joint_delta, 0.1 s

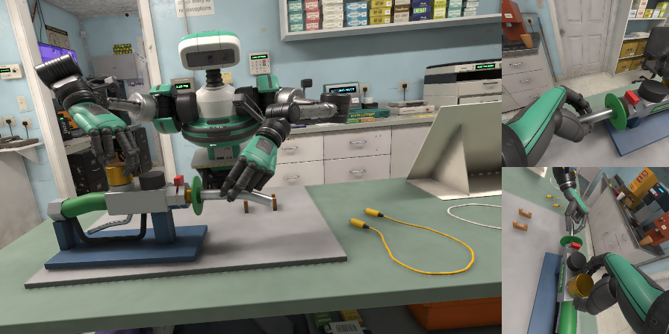R joints 115 35 -94 60 118 -70 -38, 662 -161 201, -1 -3 -100, 49 87 -3, 51, tips 15 14 125, 24 79 125, 7 80 126, -10 40 66, -22 39 60. L joints 93 42 -79 85 79 -40 52, 676 60 133, 3 -60 -80, -100 5 -7, 14, tips 15 -31 124, 24 -59 125, 6 -61 125, -10 -43 56, -22 -42 51. Torso joints 177. Base. Camera 1233 111 329, -97 0 -26, 2 100 -9

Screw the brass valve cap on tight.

R479431520358573394276501t499499500i500500500r500500500l501500500 L500500500500500500500486t504467485i497515494m499516492r500501500l501501501 B500500500
